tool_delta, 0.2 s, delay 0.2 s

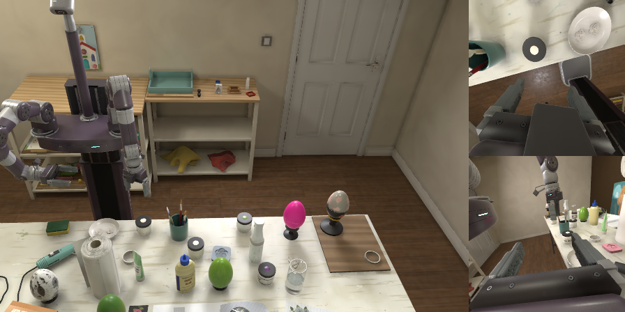R -713 1188 1395, 100 2 -4, -4 -1 -100, 94. L -390 1203 1332, 1 100 0, -93 1 37, 88. Base. Camera 1407, 3 59 80, 100 -5 0

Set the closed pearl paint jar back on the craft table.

done
